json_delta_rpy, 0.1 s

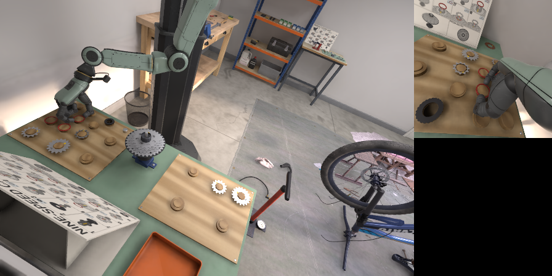R 175 -518 7, 19 7 -98, 44 -90 2, 19, tips 23 29 129, 23 82 131, 8 53 81, -13 50 73. Base. Camera 900 -448 637, -56 48 -68, 43 87 26

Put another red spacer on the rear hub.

{"arm": {"position": {"x": 0.0, "y": 0.0, "z": 5.0}, "grip": 0.14}}
